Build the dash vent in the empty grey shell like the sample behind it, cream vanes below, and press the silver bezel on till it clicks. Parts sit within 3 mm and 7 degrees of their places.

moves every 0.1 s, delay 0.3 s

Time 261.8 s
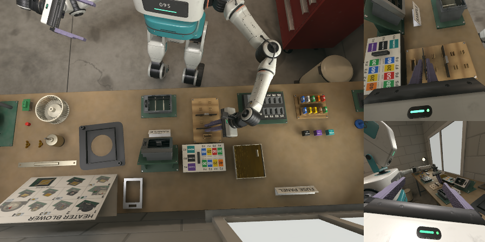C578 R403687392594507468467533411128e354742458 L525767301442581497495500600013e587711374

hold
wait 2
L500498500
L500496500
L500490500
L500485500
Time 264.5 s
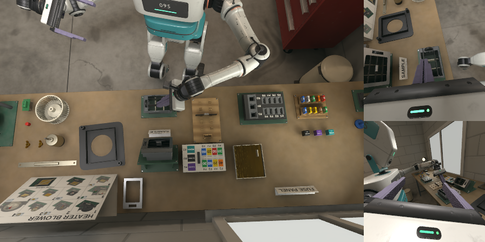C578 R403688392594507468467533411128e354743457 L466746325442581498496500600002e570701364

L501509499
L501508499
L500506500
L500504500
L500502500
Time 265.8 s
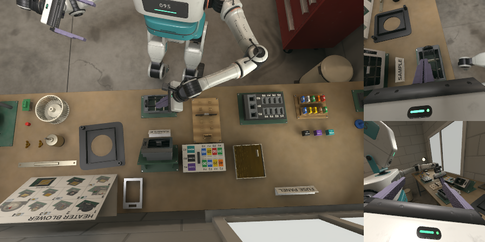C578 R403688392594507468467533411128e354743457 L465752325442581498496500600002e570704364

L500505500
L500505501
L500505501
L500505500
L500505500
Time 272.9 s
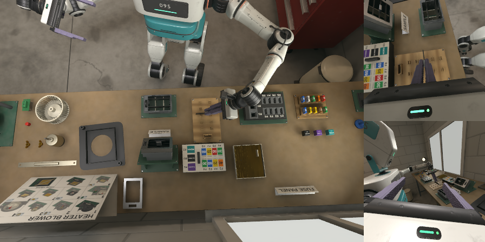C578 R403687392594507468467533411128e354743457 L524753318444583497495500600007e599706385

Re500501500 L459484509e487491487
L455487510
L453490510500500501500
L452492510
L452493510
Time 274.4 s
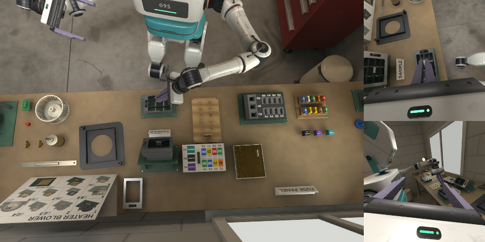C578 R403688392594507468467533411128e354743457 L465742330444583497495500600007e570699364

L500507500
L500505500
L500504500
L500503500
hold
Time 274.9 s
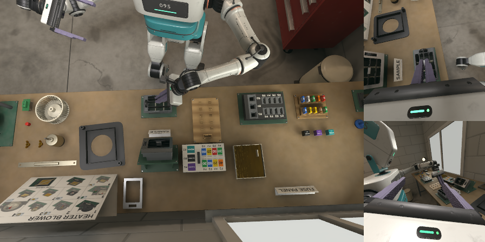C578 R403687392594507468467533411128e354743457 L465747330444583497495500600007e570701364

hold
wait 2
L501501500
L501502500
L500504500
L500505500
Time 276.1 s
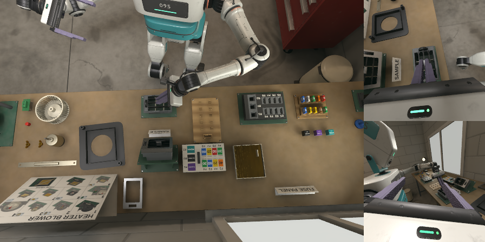C578 R403687392594507468467533411128e354743457 L465750330444583497495500600007e571702364

L500505500
L500505500
L500504500
hold
hold
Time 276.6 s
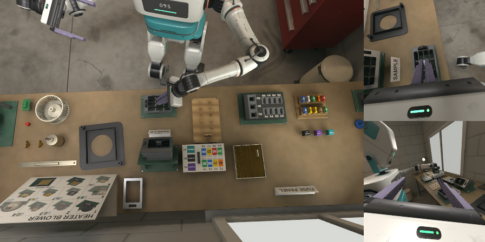C578 R403687392594507468467533411128e354743457 L465753330444583497495500600007e571704364

L500500500
hold
hold
hold
L500500500500500500513
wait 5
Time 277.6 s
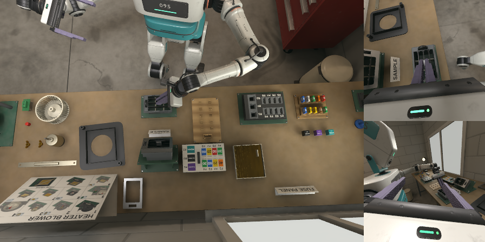C578 R403687392594507468467533411128e354743457 L465753331444583497495500600017e571704364

hold
L500499500
L500497500
L500489500
L500481500
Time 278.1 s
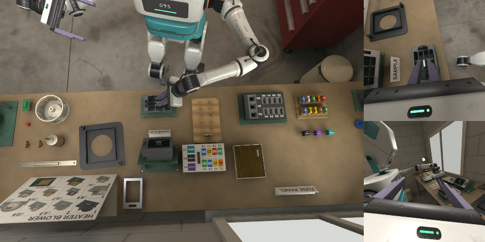C578 R403687392594507468467533411128e354743457 L465753331444583497495500600020e571704364

L500473500
L500467500
L500466500
L500469500
L500477500
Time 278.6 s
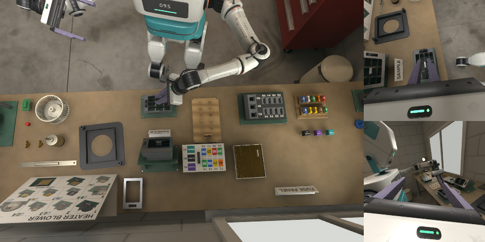C578 R403687392594507468467533411128e354743457 L465741330444583497495500600020e570699364

L500485500
L500492500
hold
hold
hold
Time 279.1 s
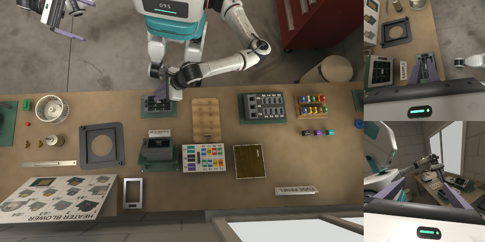C578 R403687392594507468467533411128e354743457 L465730330444583497495500600020e568694364

hold
B506500495
B518500485
B533499472
L498502498 B546498462
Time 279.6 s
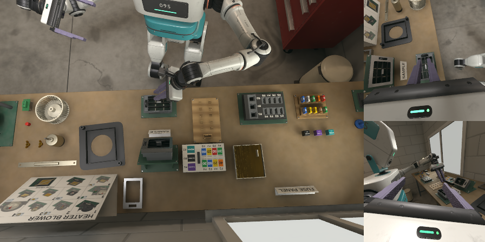C578 R402687392594507467467533412128e353743457 L465730330444583497495500600020e568694363

B554498455
R499501500 B558498451
B559498451
L499500500 B555498455
B546498462
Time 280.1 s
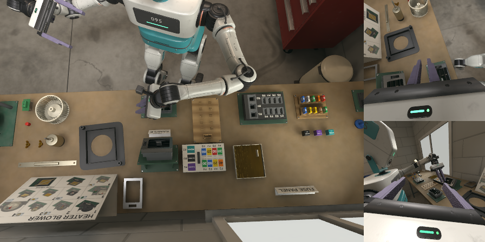C578 R387688381588507454454533417128e348743452 L440730310444583506510500600020e547694328

B533498471
B519499483
R501499501 L502499501
hold
hold
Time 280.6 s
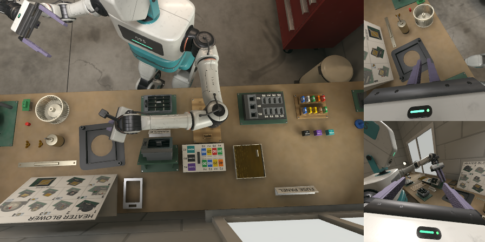C578 R371688372582507443444533424128e343743448 L415731295446583513523499597020e523694299

R500500500
hold
hold
hold
hold
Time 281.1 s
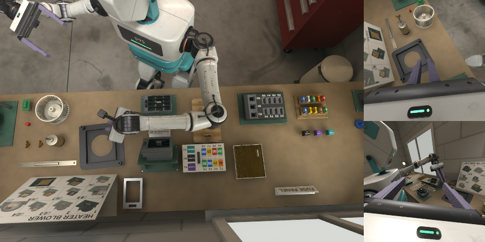C578 R372688372582507443444533424128e343743448 L415730295445583513522500597020e524694299

L500498497500498500540
L501496493500495500540
L503492487500491500540
L504489482500488500540
L505486476500485500540
L505485473500482500533
L506486472499481500500
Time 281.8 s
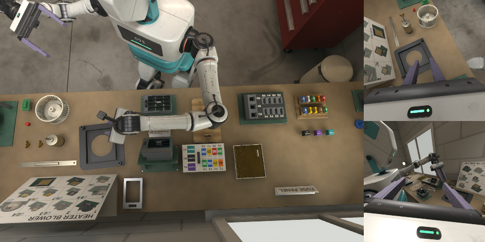C578 R372688372582507443444533424128e343743448 L416728291444583507513500599059e525692300

L506489473499481500500
L506493473500481500500
L506496473500482500500
L507498473500482500500
L507500472499481500500
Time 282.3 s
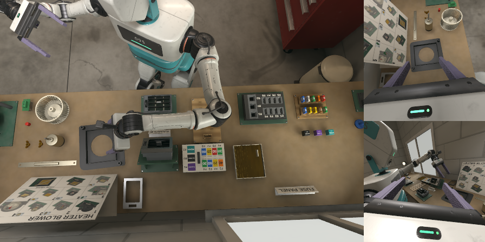C578 R372688372582507443444533424128e343743448 L419721277445583488479500598099e527687301

L507500473499481500500
L507500473500482500500
L508500473500482500500
L508500473499481500500
L507499474499481500500
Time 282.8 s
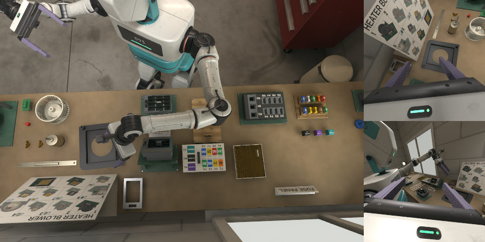C578 R372688372582507443444533424128e343743448 L423720262452583470447500585099e525684301

L508499474499481500500
L508501473500482500500
L508501473500482500500
L509502474499481500500e486494502
L509504475499481500500
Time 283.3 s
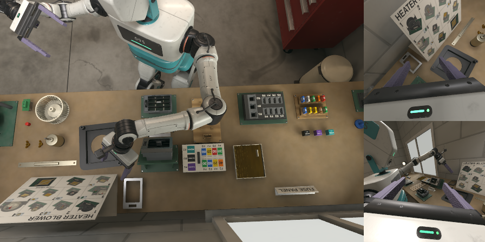C578 R372688372582507443444533424128e343743448 L428720247466582455421500561099e519682301

L509510475499482500500
L508516475500482500500
L509520474500481500500
L509523476499482500500
L507525479499484500500
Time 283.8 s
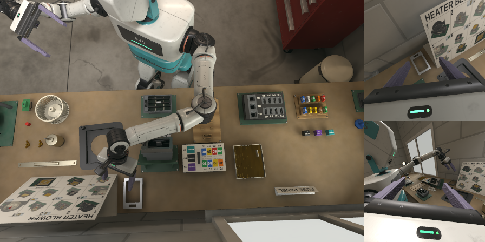C578 R372688372582507443444533424128e343743448 L433724233483582446405500530099e510682302

L506527482499487500500
L504529488499491500500
L503531493500495500500
L501532497500498500500
L500533499
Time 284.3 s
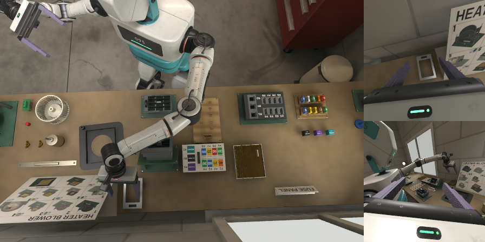C578 R372688372582507443444533424128e343743448 L437737222500582443400500500099e499688301

L500532500
L500530500
L500524500
L500519501
L500512500
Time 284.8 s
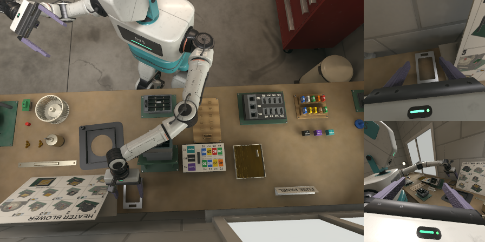C578 R372688372582507443444533424128e343743448 L438754221502582443400500497099e499696300

L500506500
hold
hold
L500500500
hold
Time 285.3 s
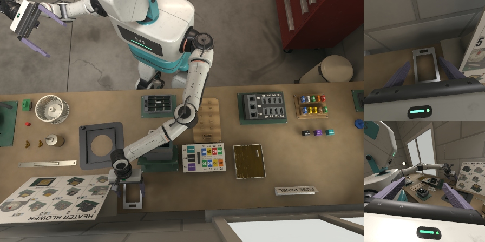C578 R372688372582507443444533424128e343743448 L437762221502582443400500497099e499699300

hold
L500502500
L499505500
L499509500
L499511500
L500511500
L500510500
L500508500
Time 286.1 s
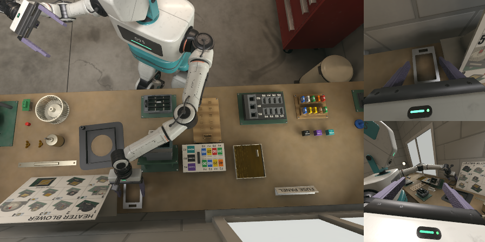C578 R372688372582507443444533424128e343743448 L437765221502582443400500497099e498701300

L500505500
hold
hold
hold
L500500500500500501460
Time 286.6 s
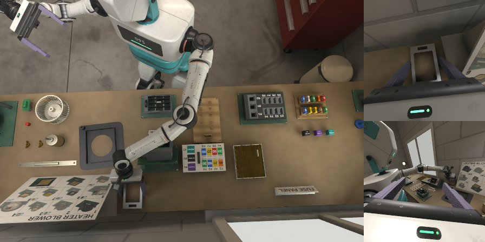C578 R372688372582507443444533424128e343743448 L437769221502582443400500497099e498703300

L500500500500500501460
L500500500500500500460
L500500501500500499460
L500500501500500500490
L500500500500500500490
L500499499500500500490
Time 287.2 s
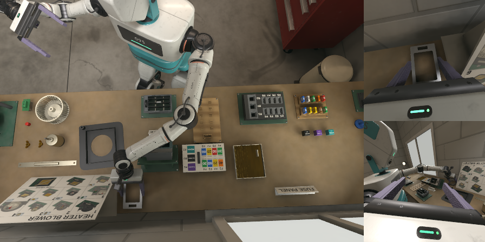C578 R372688372582507443444533424128e343743448 L437769221501582443400500497088e498703300

L499497500
L500492500
L500486500
L500480500
L500473500
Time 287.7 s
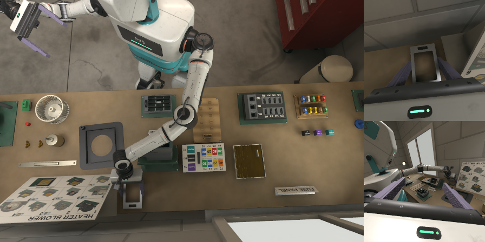C578 R372688372582507443444533424128e343743448 L437768221502582443400500497088e499702300

L500467500
L500463500
L501461500
L500459501
L500460500
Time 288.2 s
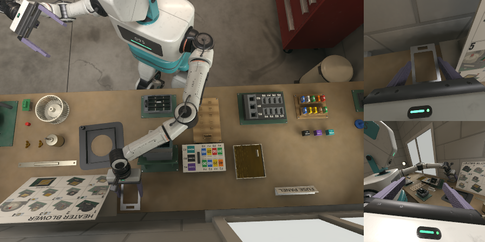C578 R372688372582507443444533424128e343743448 L437754221501582443400500497088e499695300

L500465500
L500474500
L500482500
L500490500
hold
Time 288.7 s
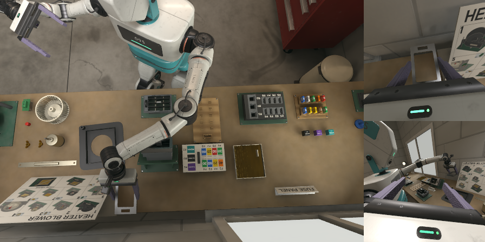C578 R372688372582507443444533424128e343743448 L437734221501582443400500497088e497686302

hold
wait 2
B499500500
B491500500
B478500500
B463500500
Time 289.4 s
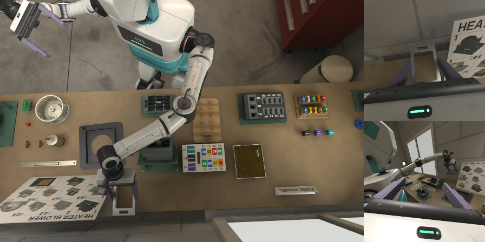C578 R372688372582507443444533424128e343743448 L437730221501582443400500497088e497685303

B451500500
B445500500
B444500500
B449500500
B458500500
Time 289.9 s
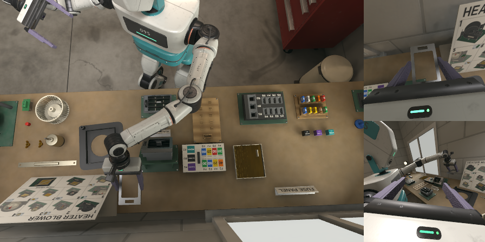C578 R380688388582507443444533424128e352743466 L445730237502582443400500497088e506685321

B472500500
B487500500
L499502498
hold
hold
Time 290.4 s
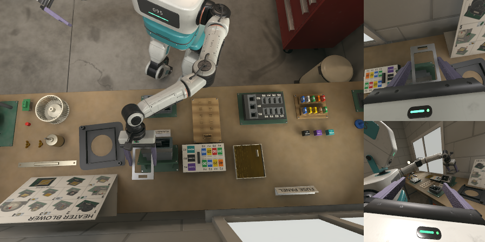C578 R390687408582507443444533424128e361743484 L456730257501582442400500497088e515685339

hold
hold
hold
L500499503500502500500
L501498507500504500500
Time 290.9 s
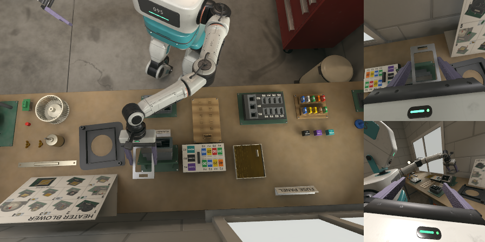C578 R390688408582507443444533424128e361743483 L455730257501582443400500497088e515685338

L501496513500508500500
L502495519500512500500
L503494524500516500500e537493495
L503494527501517500500
L502495529501518500500
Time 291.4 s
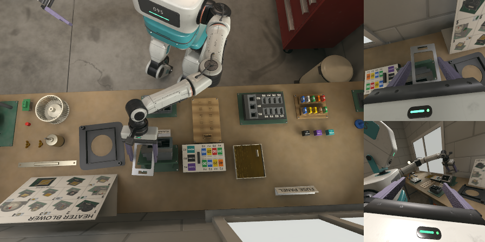C578 R390688408582507443444533424128e361743484 L456729262495582442400500509088e524684337

L502498529501518500500
L503498529501518500500
L503499529501518500500
L503500530501518500500
L503500530501518500500
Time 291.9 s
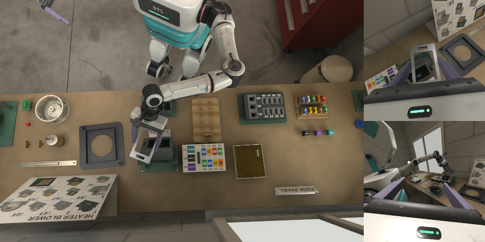C578 R390688408582507443444533424128e362742484 L457726277476582448409500541088e543683337

L503500530500518500500
L503500530500518500500
L503501530501518500500
L503500530501518500500
L504500530500518500500
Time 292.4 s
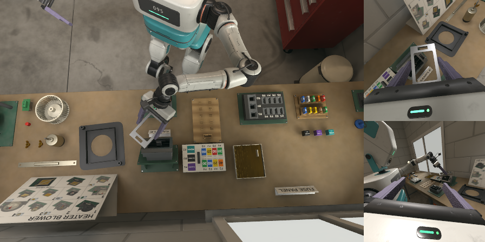C578 R390688408582507443444533424128e362742484 L458726294460582458428500570088e557686339

L504501530500518500500e515502506
L504505530501518499500
L504509531501518500500
L504516531501518500500
L505522531500518500500
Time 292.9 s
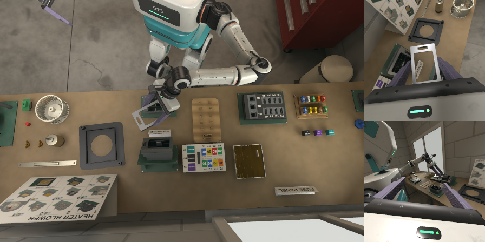C578 R390688408582507443444533424128e362742484 L460727310449582475456500590088e567689342

L504525529500518500500
L504526526500516500500
L504526521501512500500
L503525514501508500500
L502522507
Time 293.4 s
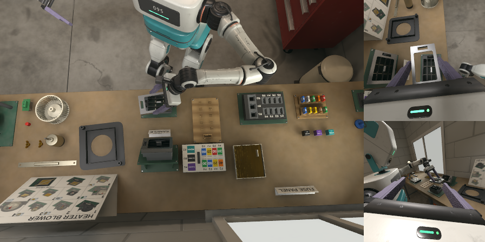C578 R390688408582507443444533424128e362742484 L462739327443582493487500599088e574696345

L500519502500501500500
L500514501
L500510501
L500506500
L500503499
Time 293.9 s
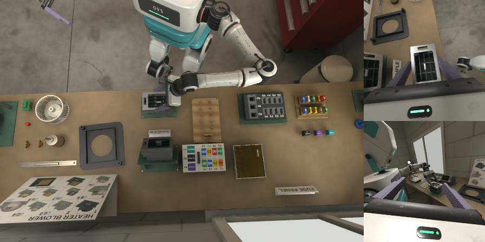C578 R390688408582507443444533424128e362742484 L463750331442582498495499600088e575700346

L500501499
hold
hold
hold
L500501500500500499500
L499502500
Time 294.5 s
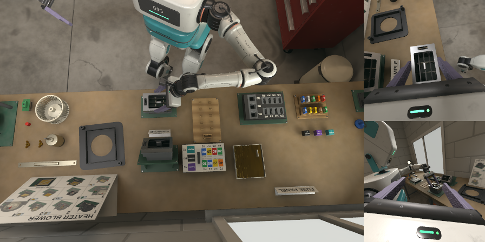C578 R390688408582507443444533424128e362742484 L463752330443582497495499600088e576701346

L499503499500500499500
L500504500
L500504500e499497500
L500504500
L500505500
L501505500
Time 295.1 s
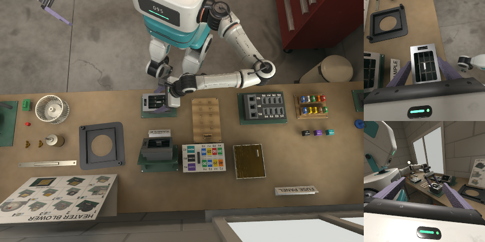C578 R390688408582507443444533424128e362742484 L463753330444583498495499600088e575701346

L500503500
hold
hold
L500504500
L500506500
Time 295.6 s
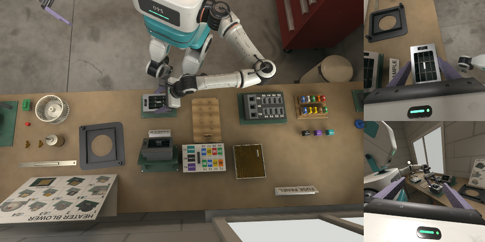C578 R390688408582507443444533424128e362742484 L463754330443582497495500600088e575701346

L500509500
L500511500
L500514500
L500517500
L500519500
L500521500
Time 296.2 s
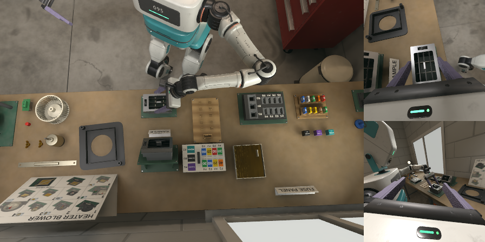C578 R390687408582507443444533424128e362742484 L463755330443582497495499600088e575701346

hold
hold
L500523500
L500525500
L500526500
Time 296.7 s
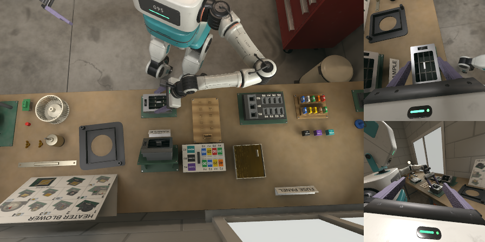C578 R390687408582507443444533424128e362742484 L463755330442581497495500600088e576701346

L500528500
hold
hold
L500523500
L500518500
